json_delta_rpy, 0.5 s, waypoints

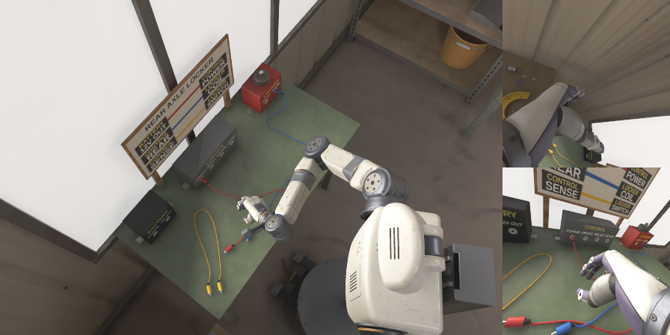R 487 -199 831, 38 2 -93, 48 -86 18, 26, tips 15 27 124, 24 67 126, 6 68 126, -10 40 66, -21 39 59. L 472 279 1370, 79 -54 -29, -42 -82 39, 96, tips 15 12 123, 21 -106 124, 4 -106 125, -13 -107 122, -28 -104 102. Base. Camera 338 229 2265, 10 -39 -92, -99 -16 -4

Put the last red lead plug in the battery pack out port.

{"right": {"position": {"x": 20.7, "y": 112.2, "z": -21.4}, "rotation": {"roll": -0.2, "pitch": 9.2, "yaw": 13.9}, "thumb": {"thumb_x": -0.3, "thumb_y": -0.2, "thumb_z": 0.0}, "little": {"little_x": 0.3, "little_y": 0.0, "little_z": 0.1}}, "left": {"position": {"x": -0.1, "y": 0.3, "z": 0.3}}, "base": {"forward": 0.1, "left": -0.1, "turn_left": 0.0}}
